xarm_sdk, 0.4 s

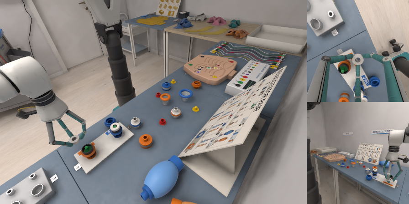R 353 -512 70, 1 0 -100, -50 87 0, 33, tips 0 -23 199, 19 11 199, -20 12 199. Base. Camera 823 -538 540, -52 54 -67, 76 65 -6
arm.set_servo_cartesian([353.0, -511.7, 70.1, -179.8, 0.3, -150.1])
arm.set_gripper_position(159)
arm.move_thumb(0.0, -22.8, 198.7)
arm.move_index(19.4, 11.5, 199.3)
arm.move_middle(-19.8, 11.6, 198.8)
base.move(0.0, 0.0, 0.0)

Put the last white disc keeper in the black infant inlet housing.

arm.set_servo_cartesian([417.7, -501.6, 100.9, -179.9, 0.1, -150.1])
arm.set_gripper_position(88)
arm.move_thumb(0.0, -11.8, 195.7)
arm.move_index(4.1, 2.1, 193.9)
arm.move_middle(-4.9, 3.1, 193.5)
base.move(-0.1, 0.0, 0.0)
